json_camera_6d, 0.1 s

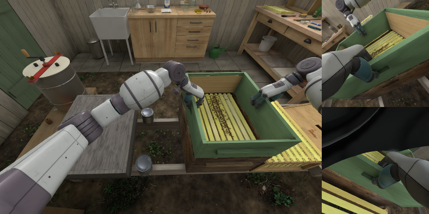R 571 -10 735, -2 66 75, -100 1 -3, 4, tips 22 51 152, 31 75 154, 6 76 154. L 176 -4 727, 0 66 75, -100 3 -2, 7, tips 21 -48 152, 28 -75 154, 5 -76 153. Base. Head 0 49. Camera 1418, 0 -66 -75
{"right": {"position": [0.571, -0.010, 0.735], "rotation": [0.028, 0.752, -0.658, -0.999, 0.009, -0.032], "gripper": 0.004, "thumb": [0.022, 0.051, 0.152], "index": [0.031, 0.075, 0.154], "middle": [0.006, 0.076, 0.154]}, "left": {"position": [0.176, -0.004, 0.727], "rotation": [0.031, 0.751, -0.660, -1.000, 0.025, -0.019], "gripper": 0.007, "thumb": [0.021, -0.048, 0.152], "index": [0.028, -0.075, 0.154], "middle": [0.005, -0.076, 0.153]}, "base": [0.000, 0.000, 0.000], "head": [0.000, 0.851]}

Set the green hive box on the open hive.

{"right": {"position": [0.570, -0.007, 0.735], "rotation": [0.027, 0.752, -0.659, -1.000, 0.021, -0.017], "gripper": 0.000, "thumb": [0.026, 0.084, 0.136], "index": [0.029, 0.053, 0.145], "middle": [0.007, 0.063, 0.148]}, "left": {"position": [0.174, -0.002, 0.727], "rotation": [0.030, 0.753, -0.657, -0.999, 0.015, -0.029], "gripper": 0.000, "thumb": [0.024, -0.081, 0.137], "index": [0.029, -0.051, 0.145], "middle": [0.006, -0.066, 0.149]}, "base": [0.000, 0.000, 0.000], "head": [-0.001, 0.851]}
